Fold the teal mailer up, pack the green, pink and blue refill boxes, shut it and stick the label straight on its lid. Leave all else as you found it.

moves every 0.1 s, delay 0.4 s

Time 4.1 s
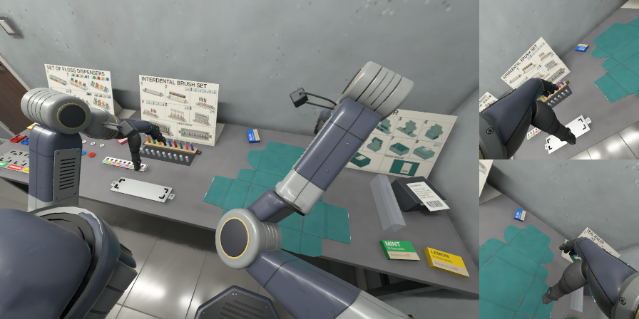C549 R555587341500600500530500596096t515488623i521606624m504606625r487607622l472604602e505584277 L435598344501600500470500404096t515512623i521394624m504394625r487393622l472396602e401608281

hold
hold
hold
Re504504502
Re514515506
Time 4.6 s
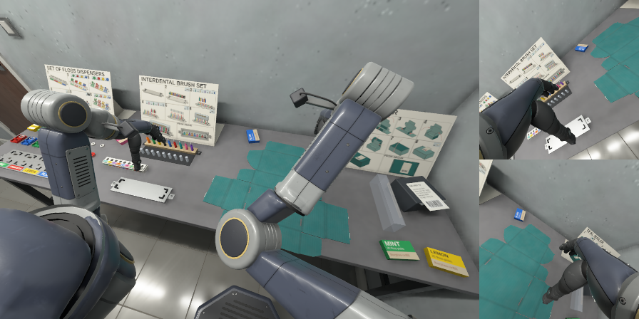C549 R554587341500600500530500596096t515488623i521606624m504606625r487607622l472604602e505584277 L435598344500600500470500404096t515512623i521394624m504394625r487393622l472396602e409613287

Re524524509
Re529525510
Re530523509
Re531520508
Re532517508
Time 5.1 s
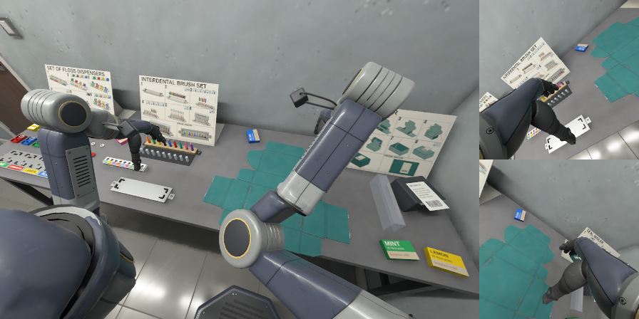C548 R554587341500600500530500596096t515488623i521606624m504606625r487607622l472604602e508587278 L435598344500600500470500404096t515512623i521394624m504394625r487393622l472396602e409613287

Re532515507
Re532512506
Re523508504
hold
hold
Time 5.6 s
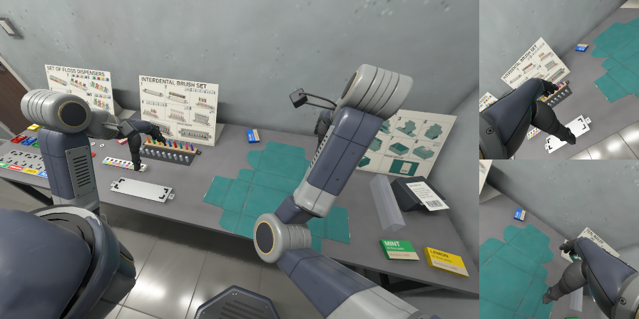C548 R554587341501600500530500596096t515488623i521606624m504606625r487607622l472604602e524599283 L435598344500600500470500404096t515512623i521394624m504394625r487393622l472396602e409613287

hold
hold
hold
Ri499500500m500495500r500499500
Ri497500500m500471496r500482501l500495503
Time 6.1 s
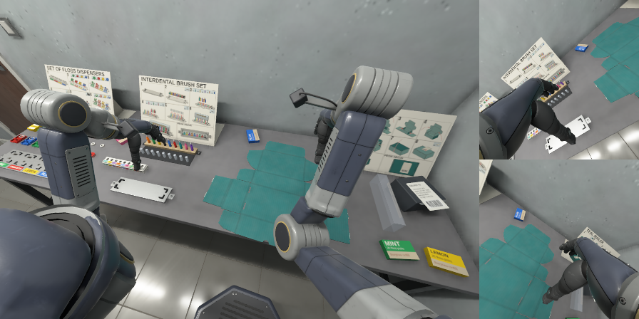C549 R554587341500600500530500596096t515488623i521606624m504606625r487607622l472604602e533603285 L434598344500600500470500404096t515512623i521394624m504394625r487393622l472396602e409613287

Ri495500500m501446477r501452490l503467506
Ri495500500m502447460r502437461l507440489
Rm502468455r502455449l507442460
Rl502470454
Rm500499489r501498480l501494469
Rm500499496l501501491
